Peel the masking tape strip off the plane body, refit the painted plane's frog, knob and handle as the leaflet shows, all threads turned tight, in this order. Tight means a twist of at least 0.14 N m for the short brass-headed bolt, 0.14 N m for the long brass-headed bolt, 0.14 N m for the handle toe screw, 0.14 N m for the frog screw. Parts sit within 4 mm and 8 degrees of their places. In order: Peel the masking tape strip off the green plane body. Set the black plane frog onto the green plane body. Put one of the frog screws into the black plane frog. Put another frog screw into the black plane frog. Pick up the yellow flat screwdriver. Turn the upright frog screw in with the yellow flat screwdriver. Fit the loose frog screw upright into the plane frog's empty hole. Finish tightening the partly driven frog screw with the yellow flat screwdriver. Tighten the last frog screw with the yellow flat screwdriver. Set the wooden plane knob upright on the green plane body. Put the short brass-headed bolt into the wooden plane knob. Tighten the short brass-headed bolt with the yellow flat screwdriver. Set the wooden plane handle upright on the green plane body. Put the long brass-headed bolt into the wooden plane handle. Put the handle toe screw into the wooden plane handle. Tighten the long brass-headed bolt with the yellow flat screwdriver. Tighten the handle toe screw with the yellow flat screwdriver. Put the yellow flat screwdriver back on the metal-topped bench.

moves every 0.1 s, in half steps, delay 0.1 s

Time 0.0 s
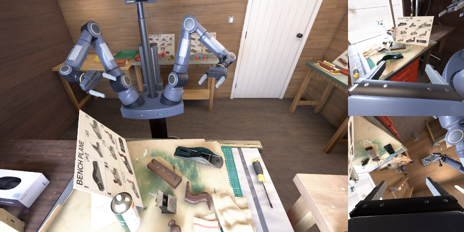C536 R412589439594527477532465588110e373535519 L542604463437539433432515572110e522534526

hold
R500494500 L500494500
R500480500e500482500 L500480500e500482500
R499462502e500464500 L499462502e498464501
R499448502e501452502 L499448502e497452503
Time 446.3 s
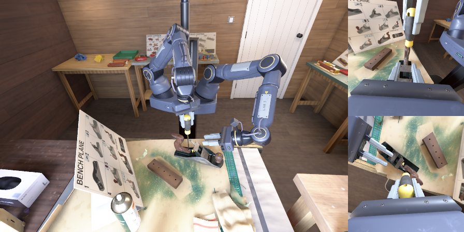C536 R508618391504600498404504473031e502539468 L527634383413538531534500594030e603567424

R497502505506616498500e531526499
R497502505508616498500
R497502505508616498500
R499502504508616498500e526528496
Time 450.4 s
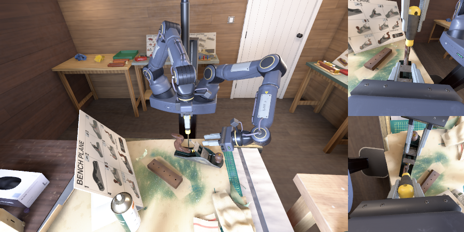C536 R509617391504600497505497400031e491534466 L527634383413538531534500594030e603567424

R499496502494382502500
R499498502494382502500
R499498502494384502500e464498486
R499498502494392502500
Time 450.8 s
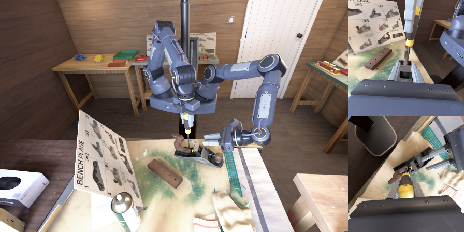C536 R509617391505600498577495436031e484532464 L527634383413538531534500594030e603567424

R499504504496428501500
R499508502498472499500
hold
R499502502
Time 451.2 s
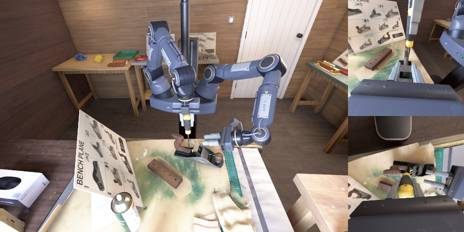C536 R509618391505600498598494483031e479532462 L527634383413538531534500594030e603567424

hold
hold
R499502502502546499500e522504504
R499502502504594499500
R499504504506616498500
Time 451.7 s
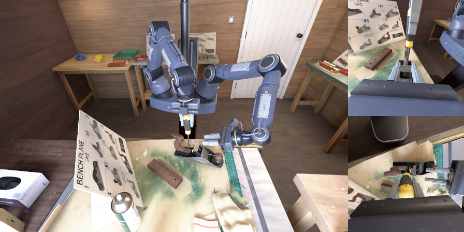C536 R509618391506600498593494463031e481532463 L527634383413538531534500594030e603567424

R499504504506618498500e538508510
R499504504507620496500
R499504504508616498500e542514506
R499504504508620498500
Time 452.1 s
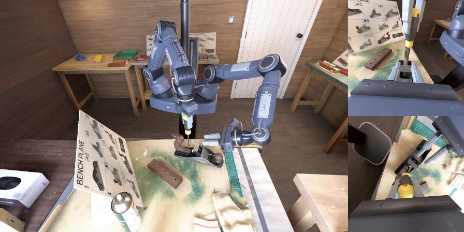C536 R509618391505600497536495407031e488533465 L527634383413538531534500594030e603567424

R499504504506618498500
R497504505508620498500e539518505
R497504505508620498500
R497504505508620498500
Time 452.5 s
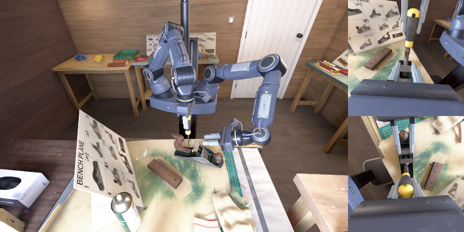C536 R509618391505600497455500411031e495535467 L527634383413538531534500594030e603567424

R497504505508618500500e538524501
R497504505508620498500
R497504505508620500500
R498504507508616500500e535530498
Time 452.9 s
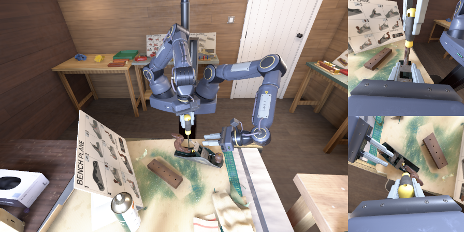C536 R509618391505600497404504472031e502539469 L527634383413538531534500594030e603567424

R497504505510620497500
R498504507510620497500
R498504507510620499500e532530497
R500504506510618499500
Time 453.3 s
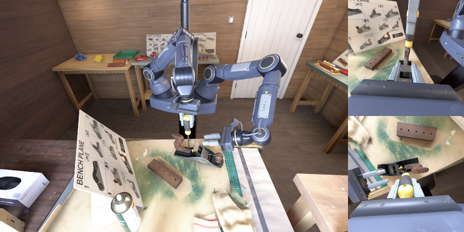C536 R509618391505600498415506552031e507543470 L527634383413538531534500594030e603567424

R500504506510620499500
R500504506510622497500e525532495
R498504507510618497500
R500504506510616497500
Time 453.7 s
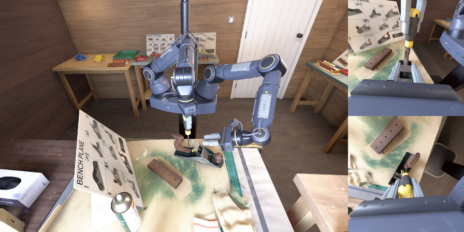C536 R509618391505600498483503598031e513548470 L527634383413538531534500594030e603567424

R500504506508616498500e522530496
R500504506508620498500
R500504506508612498500
R500504506508574498500
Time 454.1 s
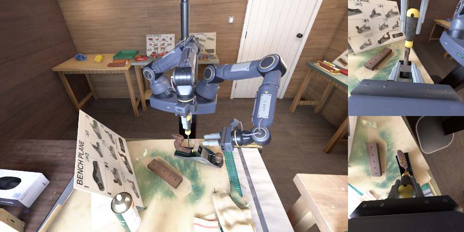C536 R509618391505600497560499580031e517553470 L527634383413538531534500594030e603567424

R500504506504532499500
hold
hold
R499498504
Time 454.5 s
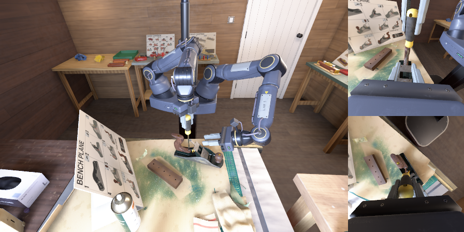C536 R509618391505600497576498565031e519554471 L527634383413538531534500594030e603567424

R499494504504502499500
R499492504
R499492502500494500500e501504496
R499494502498454501500e497498497
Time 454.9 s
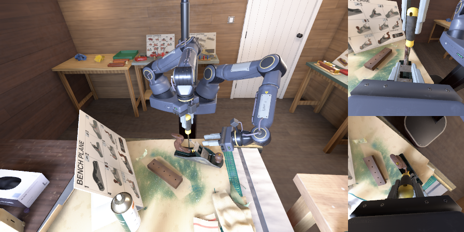C536 R509618391506600499576496564031e518554470 L527634383413538531534500594030e603567424

R499498502494412502500
R497498503494388502500
R497498503494382502500e480480497
R499498502494384502500
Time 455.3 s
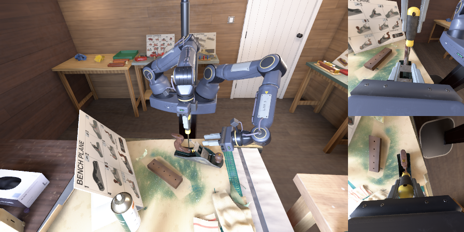C536 R509617392505600499526500597031e516551470 L527634383413538531534500594030e603567424

R501498502494382502500
R499496504494384502500e479480498
R497498503494382502500
R497498503494384502500e478482496
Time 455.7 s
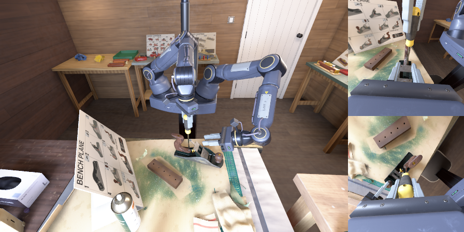C536 R509617392505600499446503584031e512547470 L527634383413538531534500594030e603567424

R499498502494382502500
R499498502494384502500
R499498502494384502500e475482495
R499496502494382502500
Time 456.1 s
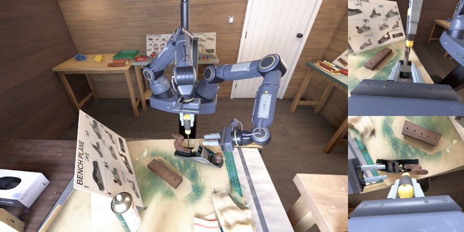C536 R509617391504600499401504516031e507542469 L527634383413538531534500594030e603567424

R499498504494384502500
R499498502494384502500e471484494
R497498503494384502500
R499498502494382502500
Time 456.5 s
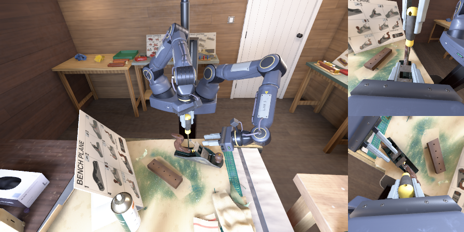C536 R509617391504600498422502438031e501538468 L527634383413538531534500594030e603567424

R499498502492384502500e467488493
R499498502492384502500
R499498502494384502500
R499496502494384502500e467490487
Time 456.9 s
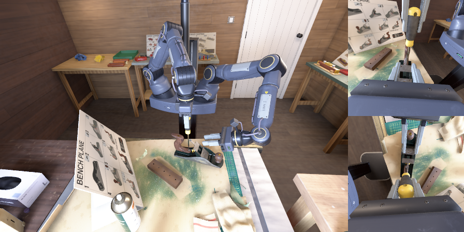C536 R509618391504600497493498400031e494535467 L527634383413538531534500594030e603567424

R499498502494384502500
R499498504494384502500
R499498502494382502500e467496487
R499496502494382502500
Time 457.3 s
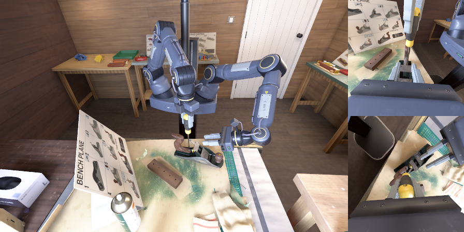C536 R509618392505600498569495428031e486533465 L527634383413538531534500594030e603567424

R499498502494390502500
R499504502496432499500
R499510502498472499500
hold
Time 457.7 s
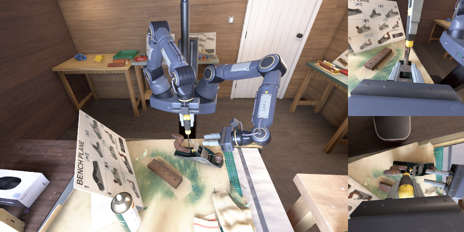C536 R509618391506600498598494482031e480532462 L527634383413538531534500594030e603567424

hold
hold
R499504502502546499500e522506504
R499504502504592499500
R499504504506616498500
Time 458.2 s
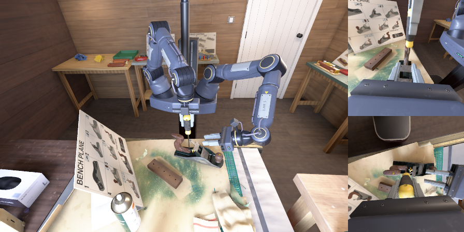C536 R509618391506600498596494472031e481532463 L527634383413538531534500594030e603567424

R499504504506620498500e542508508
R497504505508618498500
R499504504508620498500
R499504504508620498500e542518506
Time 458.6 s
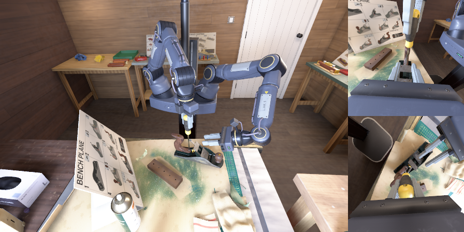C536 R509618391505600497545495411031e488533465 L527634383413538531534500594030e603567424

R499504504508620498500
R497504505508618498500
R497504505508620498500e540520503
R497504505508620498500
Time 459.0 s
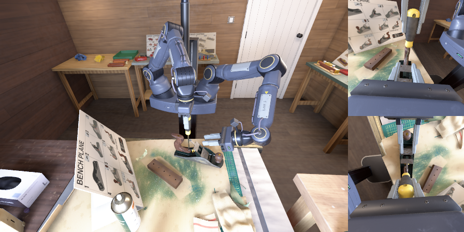C536 R509618391505600497465499406031e495536467 L527634383413538531534500594030e603567424

R500504506508618500500
R500504506508620500500e538528501
R498504507508618498500
R497504505508620498500
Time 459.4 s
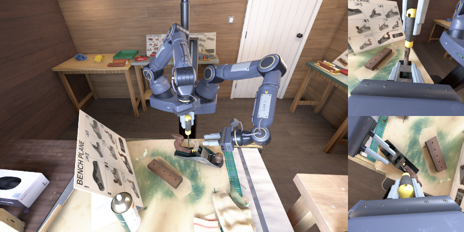C536 R509618391504600497407503463031e502539469 L527634383413538531534500594030e603567424

R497504505510620497500e534530494
R500504506510618497500
R500504506510618497500
R500504506510620497500e526530496
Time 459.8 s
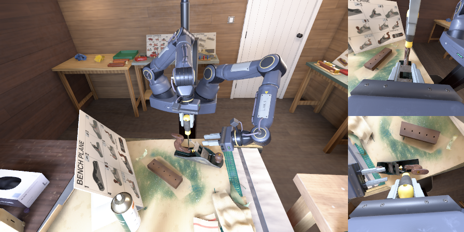C536 R509618391505600498410505544031e509544470 L527634383413538531534500594030e603567424

R500506506510620497500
R500506506510618497500
R500506506510618497500e524530495
R502506506509620495500
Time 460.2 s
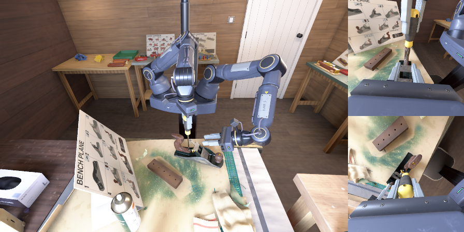C536 R508618391505600498472504596031e513548470 L527634383413538531534500594030e603567424

R502506508509618495500
R502506508509618495500e519530494
R502506506507612496500e517530495
R504506505505572496500
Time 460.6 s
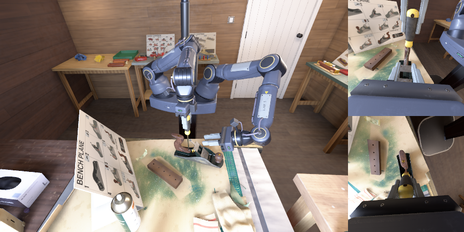C536 R508618391505600497553499585031e518553470 L527634383413538531534500594030e603567424

hold
hold
hold
R501500504
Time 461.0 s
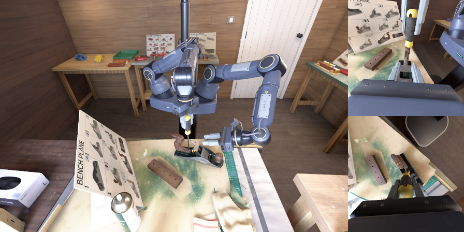C536 R508618391505600497576498565031e519555470 L527634383413538531534500594030e603567424

R501496504503502497500
R501494504
R499492502500494500500
R499494504496454501500
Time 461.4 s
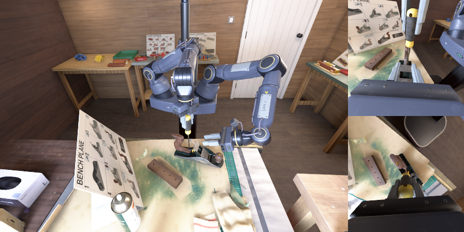C536 R509618391506600499577496564031e518555470 L527634383413538531534500594030e603567424

R499496504494412502500e491488498
R497498503494390502500
R498498501494386502500
R499498502494384502500e480480497
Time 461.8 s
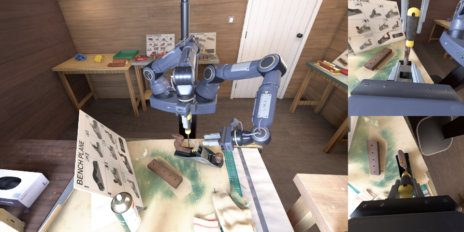C536 R509618392506600499536499593031e517552470 L527634383413538531534500594030e603567424

R499496504494384502500
R499498502494386502500
R499498502494384502500e478480496
R497498503492382502500
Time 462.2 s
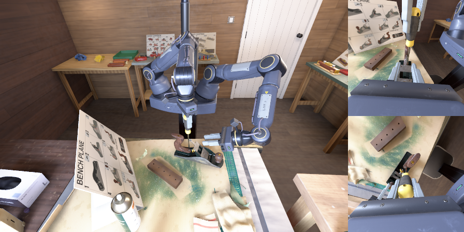C536 R509618392505600499456503590031e512547470 L527634383413538531534500594030e603567424

R497498503494384502500e479482498
R499498502494386502500
R499498502494384502500
R499496502494384502500e474482495
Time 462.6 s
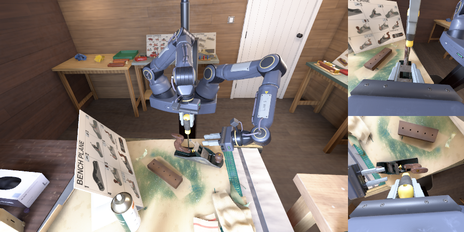C536 R509618392504600499404505528031e507543469 L527634383413538531534500594030e603567424

R499498502494384502500
R499498502492382502500
R497498503492384502500e469484495
R499498502494386502500
